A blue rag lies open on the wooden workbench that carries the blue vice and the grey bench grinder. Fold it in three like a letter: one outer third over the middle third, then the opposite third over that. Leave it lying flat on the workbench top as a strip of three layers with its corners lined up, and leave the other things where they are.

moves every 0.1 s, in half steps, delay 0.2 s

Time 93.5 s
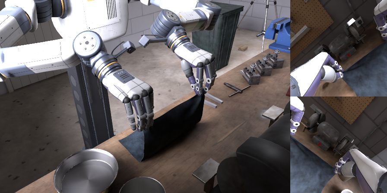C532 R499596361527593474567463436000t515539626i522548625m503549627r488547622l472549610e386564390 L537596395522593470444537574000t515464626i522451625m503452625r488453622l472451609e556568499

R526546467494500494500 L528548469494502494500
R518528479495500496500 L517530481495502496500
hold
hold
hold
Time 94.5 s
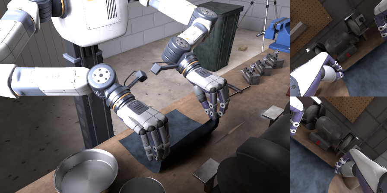C532 R505605355531590470565457437000t515539626i522548625m503549627r488547622l472549610e390569391 L543605388526590465446543573000t515463626i522451625m503452625r488453622l472451609e554572499

R465520541493502491500 L468524537489502494500
R467528539492500493500 L468530537492500493500e500526523
R471532534492500493500 L471532534494500494500e498524518
R475534529494500494500 L475534529493500495500e496524518
R479534524496500494500 L479534524493500495500
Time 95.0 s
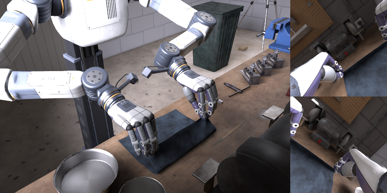C532 R497610364536586463560449439000t515539626i522548625m503549627r488547622l472549610e381575396 L536610396530586458450551570000t515463626i522451625m503452625r488453622l472451609e554578505

R484530520496500494500 L483532519493500495500
R488528515495500496500 L488528515495500496500i498508497m501503498
Rt501513496i498496499m501498498r500502500l500502500 L495516507t501487496i499505498m501500499r500497500l500497500
R501504498t501507497i499501499m501502498r500505500l500504500 L503504499t500493498i499499500m501496500r500494500l500495500
R505496493t500494498i499511500m501512500r500517502l499513501 L506496496t500504499i500489501m500488500r500488500l499488500
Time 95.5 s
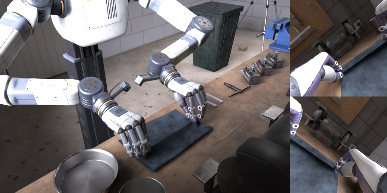C532 R493617369539583460558444441000t515539626i522548625m503549627r488547622l472549610e377579399 L531618401533582454452557567000t515463626i521450625m504452625r488453622l472451609e552584508

R505494493t500499499i499504500m500504499r500506500l501505500 L506494494t500499499i500494500m500494500r500493500l500494500
R505494493t501488498i499514499m500514499r500508499l500511500 L506494496t501509499i500485500m500487500r500489500l500489500
R504496495t500491500i499510500m500508499r500506498l501506499 L504496495t500507500i500490499m500492500r500492500l501493500
Ri500508500m500507500 Li500493500m500494500l500493500
Rr500505500l500505499 Ll500496500
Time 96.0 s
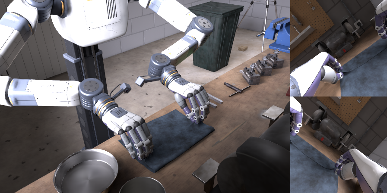C532 R494617367539582459558443441010t515535624i521560625m504560625r487558622l472560610e378579399 L533617400533583454452557567012t515467625i521439626m504439625r488440622l472439609e553583507

Rl500503500
R500500500i500499500
hold
R494500500t500497500i500503500m500504500r500504500l500504500 L502498507t500504500i500496500m500496500r500496500l500496500
R480500497i500504500 L506498519500502500500
R468498501502500501500 L506498532502502501500r500496500
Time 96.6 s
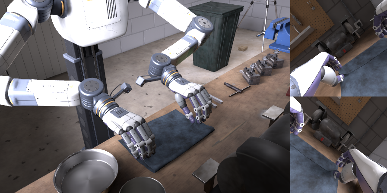C532 R494616367539583459558443441021t515529624i521564625m504565625r487565621l472567609e378579399 L533617400533582454452557567020t515471625i521435626m504436625r487436622l472433609e553583507

R464496513505500504500 L497496539506502502500e517492523
R464492525510500508500e472468494 L484492541511500506500e514490514
R467490535516500514500 L472490539517500512500e509488503
R472486537521500520500 L467488533524498517500e506486494
R480484538525500526500 L467486527529500521500e503480484
